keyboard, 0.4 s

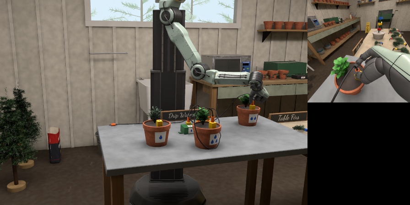R 636 374 1775, -23 77 60, 95 2 32, 0, tips 17 46 146, 33 71 150, 8 52 83, -13 48 74. Base. Camera 543, 0 21 98, 100 0 0

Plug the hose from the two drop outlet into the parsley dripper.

> thumb 2 -4 2 middle 0 0 -4 ring 0 1 -3
